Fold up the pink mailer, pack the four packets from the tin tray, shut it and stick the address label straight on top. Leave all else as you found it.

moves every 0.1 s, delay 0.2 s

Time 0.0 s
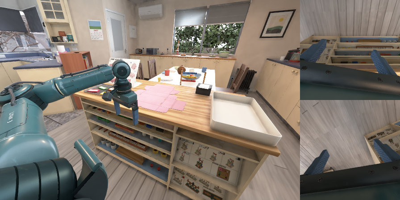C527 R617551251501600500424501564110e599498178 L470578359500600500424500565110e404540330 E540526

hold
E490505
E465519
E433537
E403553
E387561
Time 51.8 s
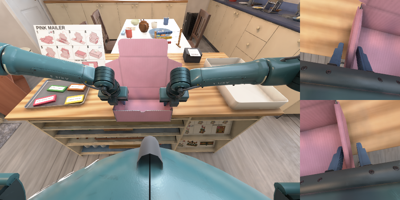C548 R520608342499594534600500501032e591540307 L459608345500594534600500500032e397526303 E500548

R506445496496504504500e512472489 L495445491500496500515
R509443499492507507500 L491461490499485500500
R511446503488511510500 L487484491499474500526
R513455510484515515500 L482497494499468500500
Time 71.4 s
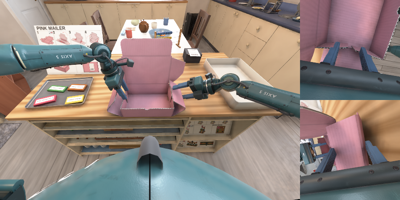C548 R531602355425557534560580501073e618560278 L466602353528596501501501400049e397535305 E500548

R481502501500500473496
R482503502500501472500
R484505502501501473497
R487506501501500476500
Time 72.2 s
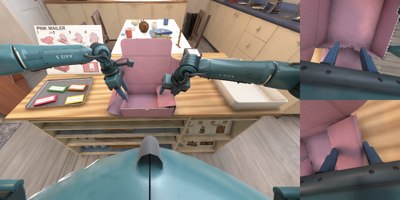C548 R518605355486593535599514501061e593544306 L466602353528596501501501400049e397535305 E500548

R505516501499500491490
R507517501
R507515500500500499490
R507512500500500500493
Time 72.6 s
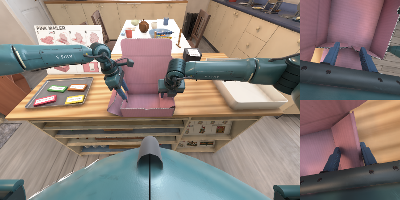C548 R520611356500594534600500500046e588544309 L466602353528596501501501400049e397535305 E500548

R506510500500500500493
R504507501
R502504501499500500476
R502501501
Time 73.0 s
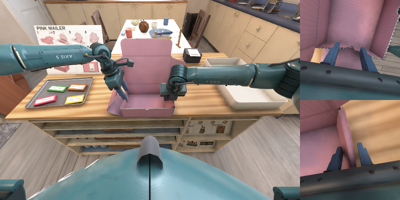C548 R522615355500594535600500500031e590546308 L466602353528596502501501400049e397535305 E500548

R503499501500500500477
hold
R500499501500500499500
hold
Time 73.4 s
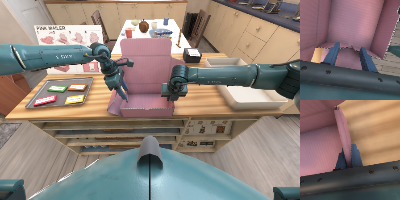C548 R523615355499594534600501501009e590546307 L466602353528596502501502400048e397535304 E500548

hold
hold
L499504500
L500493500498500501505
L500472499
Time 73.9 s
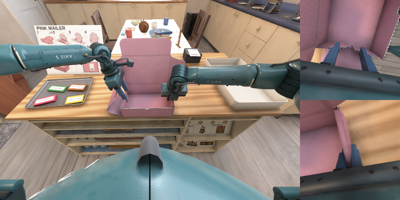C548 R523614355500594534600500501009e590546307 L466602353528596501501501400048e397535304 E500548

L500454499499498499504
L496460498495488494500
L492477498490478488504
L490490498486471484500
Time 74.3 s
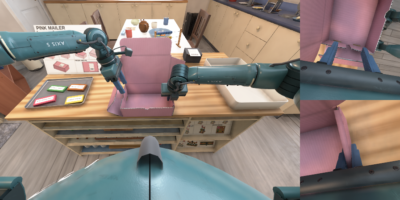C548 R523614355500594534600500501009e590546307 L465587352531595500509497400057e394530302 E500548

L491495498485468483503
L492498499485467483500
L491500500485467483504e478509479
L489505499485467483500
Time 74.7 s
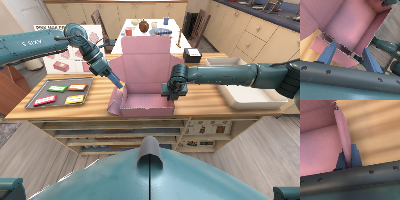C548 R523614355500594534600500501009e590546307 L461583352555583500548469418064e384534294 E500548

L488511500485467483503
L487520501485467483500
L487526502485467483503
L487529502485466482500
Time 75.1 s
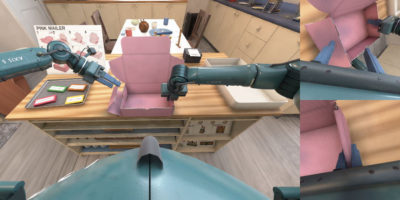C548 R523615355500594534600500501009e590546307 L456588352572568515567438460071e375540283 E500548

L487526503486469484500
L492516502492481490500
hold
L501501499
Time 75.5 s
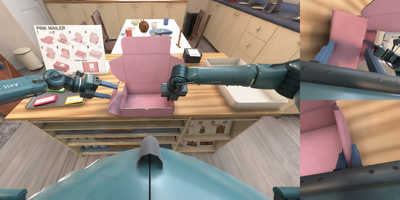C548 R523615355500594534600500501009e590546307 L450599353575555536559419501074e370546274 E500548

hold
L500502500500501499500
L493506500500501493500
L486510500500500486503
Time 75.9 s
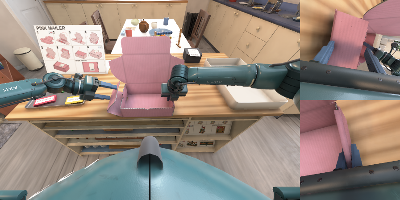C548 R523615355500594534600500501009e590546307 L450599353576555536558419501074e370547274 E500548

L487510501500500485500
L495509503501500488500
L509509506501500493500
L519508507500500499500
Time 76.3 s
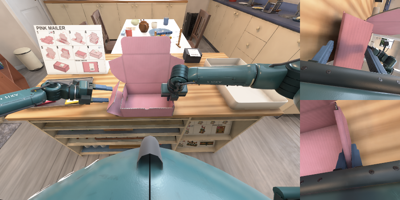C548 R523615355500594534600500501009e590546307 L446603353585540536542409501077e370555271 E500548

L521500505499500508500e506488517
L518492502499500516494
R501500500 L515491501500500523500e506461519
Re500501500 L515495500500500526493e512459524
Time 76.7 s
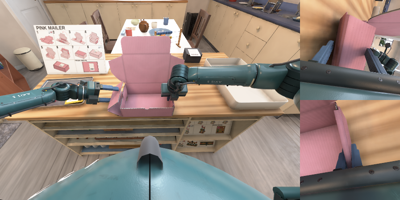C548 R523614355500594534600500501009e590546307 L454603355580548535551414501075e372551278 E500548

L515498501500500528500e522453530
L516500501500500531496e531453534
L515502502500499531500e535466533
L515503502500499528497e539477532
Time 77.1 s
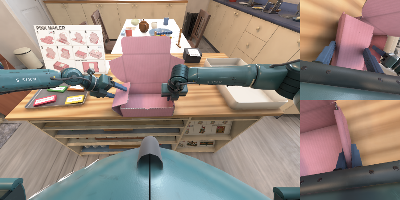C548 R523614355500594534600500501009e591546307 L461602355559573534577437500064e378536287 E500548

L513504502500499525500e539480528
L510505502500499522500
L506508501500500520500
L501510500500500518495
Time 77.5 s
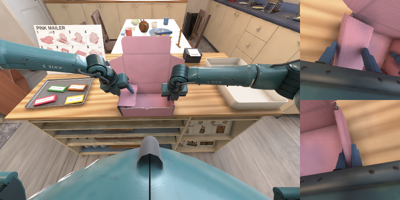C548 R523614355500594534600500500009e590546307 L468604356521591534597477502061e398522303 E500548

L497512499500500514500
L495515499500500510490
L493516499e505510505
L494514500500500501492e495511501
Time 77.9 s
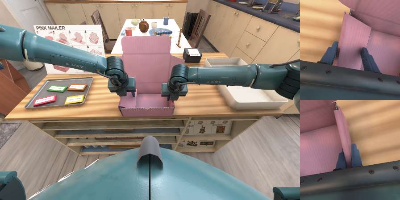C548 R523614355500594534600500500009e590546307 L467609356500594534600499502047e409521308 E500548

L494511500e494511500
L494509500500500500492e492510499
L495506500
L497503500500500500481
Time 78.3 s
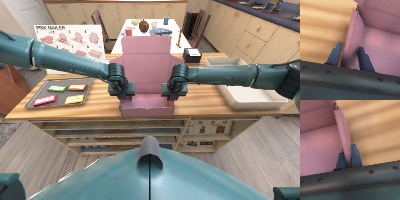C548 R523614355500594534600500501009e590546307 L465614356500594534600500502032e407525308 E500548

L498501500
L497499500500500500477
hold
L499499500
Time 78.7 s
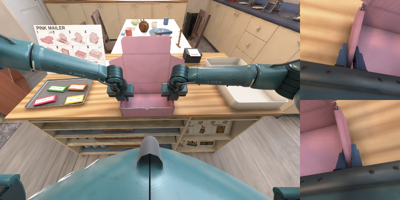C548 R523615355499594534600500501009e591546307 L463615355500594534600499502010e406526308 E500548

L500499500
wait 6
L499499499
hold
hold
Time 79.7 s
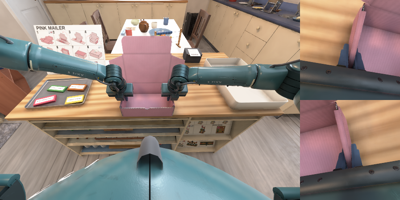C548 R523614355499594534600501501009e591546307 L463614355501594534600499502009e406526308 E500548

L500500500
hold
B507501506
B522502519
B537503532
L499502502499500501500 B544504539
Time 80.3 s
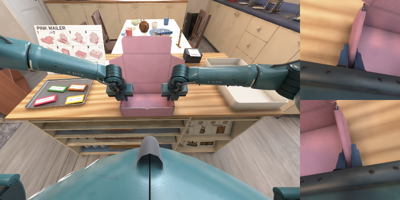C548 R523614356499594535600501501009e591546307 L463614356500594535600499502009e405526308 E500548

B542504537
B532503528
R500499499501501498500 L500499499 B516502513
L500499499500500502500
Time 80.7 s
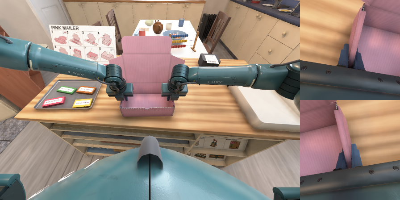C549 R523615355499594534600501501009e590546309 L463614355500594534600499502009e405526308 E500548

R501498498
hold
hold
hold
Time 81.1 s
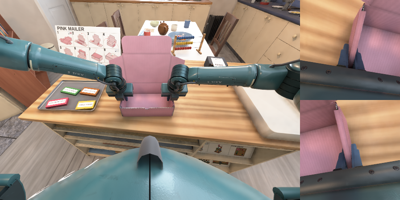C548 R523614355499594534600501501009e591546307 L463614356500594534600499501009e406526308 E500548

hold
R489500513500501499507 L490501514500500501507
R480501524 L482502525500501501500
R485502518500501499500 L486503518
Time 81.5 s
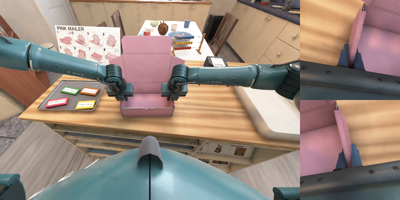C548 R523615356499594534600501501009e588547308 L463614356500594534600499501009e405526308 E500548

R495503505 L497503506500501501500
R500508500 L502507500
R500514500 L502514499e502511503
R500519500500501499500 L502523499e500520503
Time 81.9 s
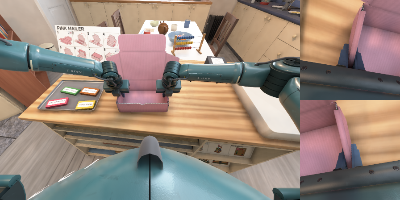C548 R518615362500594534600500500009e583548311 L458615363501594535600499500009e404528308 E500548

R500521499 L502530499499501501500
R499519499 L503526499
L502521499500501500500
R499519499 L502515499
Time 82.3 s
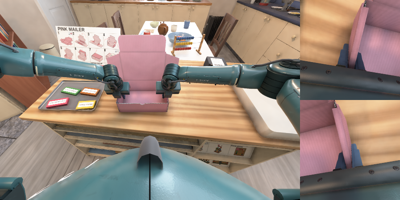C548 R518617363500593536600500500010e583549312 L458618364501594534600499500010e403533309 E500548

R500522499 L502509499
R500523500 L502508500
R500522500
L503508500
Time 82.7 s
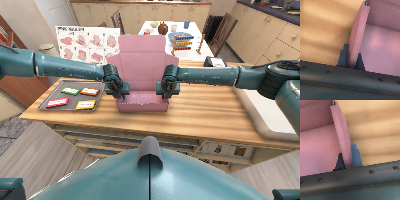C548 R518619363499594534600501500010e583550311 L458619364501594534600499500009e403533309 E500548

R500521501
hold
hold
hold
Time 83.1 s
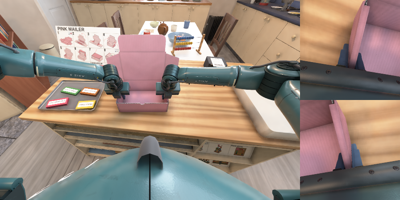C548 R518619363500594533600501499009e582550311 L458618364501594534600499500009e403533309 E500548

hold
hold
R500519501502501499490 L502507500501501500490
R500510501 L502504500
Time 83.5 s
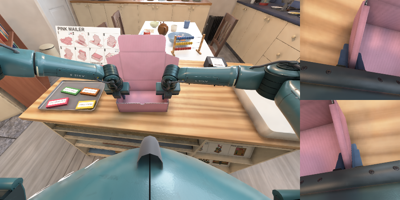C548 R518619363500594533600501499009e582550311 L458618364501594534600499500009e403533309 E500548

R500502501501500500515 L502501500501501500515
R500500501 L502500500
R500500501
hold
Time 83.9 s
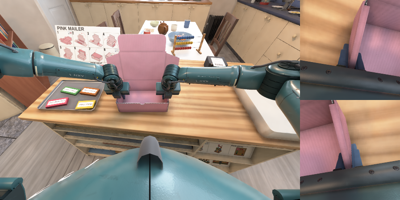C548 R518619362499594533600501500012e583549310 L458618363501594534600499499012e403532308 E500548

R500500500501500500508 L501501500500500500508
R500495500 L500495500
R500487500 L500487500
R501473499 L500473499
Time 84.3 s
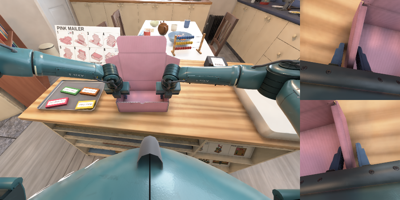C548 R518618362499594534600501500032e583549310 L458618363501594534600499499032e403532307 E500548

R501461498500501500500e504477500 L499461497
R503451496498502502500 L496453494500499500500e490474488
R505446495495504504500 L491452492500497500514e489473486
R509445499492508508500 L485465492500487500500
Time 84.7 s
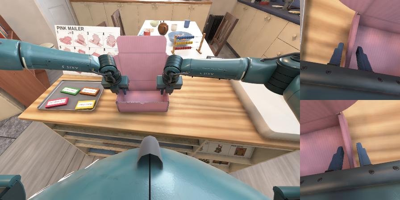C548 R518604361499594534600501499032e586540309 L458603362501594534600499499032e399523303 E500548

R511448504488511512500 L478485492499476500521
R512458510483515516500 L473497494498472499500
R511468513480518519500 L469501498498470499506
R509475512479519521500 L462507507498466499500
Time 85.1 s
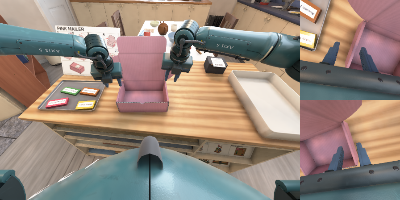C548 R522581361488597521598515484032e590533307 L450592358494594533597498524059e395519299 E500548

R508478510478520521500 L456513517498463499500
R507480508478520520500 L454517524498461499500e506510508
R506480508479519521500 L454518528498460499500e511512512
R505481508479519521500 L454518529498460499500e514518515
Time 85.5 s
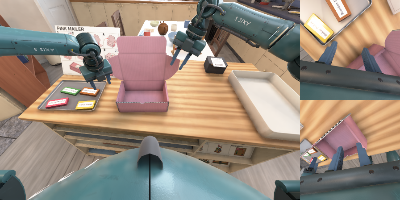C548 R526570366464593499583532453032e589534307 L435594361483596524577497564061e393521299 E500548

R504483507479519520503 L457517527498463499500e517520516
R503485508479519520500 L474511517499478500500
R504486509479520521500 L492503505500493500500
R505487509479520521500
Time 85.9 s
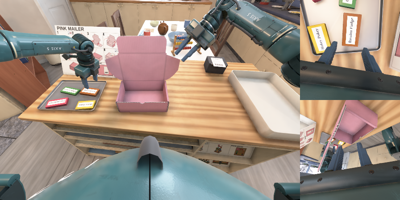C548 R529560369430570486549532419035e590539307 L413603374476597505522500598061e401529305 E500548

R505489510479519521500 L501500500
R503491510479519520500
R503492510480518519500
R502494506488511512500
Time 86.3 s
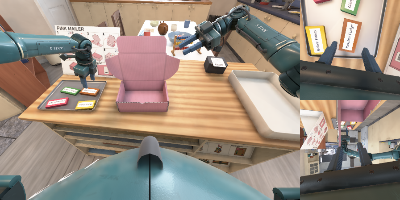C548 R531555374409540492514512402035e594547305 L412603375476597505520500598061e401529306 E500548

hold
hold
hold
hold
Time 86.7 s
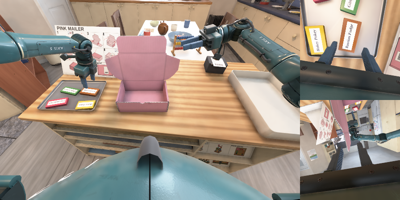C548 R532553376403525500499498400035e597550303 L412603375476597505520500598061e401529306 E500548

hold
R500500499
R500500498
hold
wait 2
